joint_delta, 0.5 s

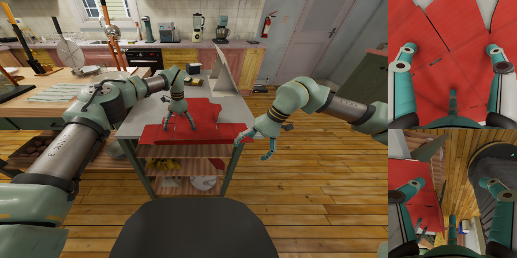R joints 93 56 -85 113 -110 100 50, 450 -233 885, 4 24 -97, -92 40 6, 114, tips 0 -65 146, 56 32 146, -56 33 146. L joints 97 8 -102 51 -111 104 10, 627 72 855, 0 0 -100, 100 0 0, 142, tips 0 78 148, 71 -39 147, -71 -39 147. Torso joints 243. Base. Head 0 42. Camera 101 -2 1286, 74 0 -67, 0 -100 0

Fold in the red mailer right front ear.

R495484492450499497467501t500500500i500500500m500500500 L480491495472501492482500t500519491i494500502m504498501 B500500500
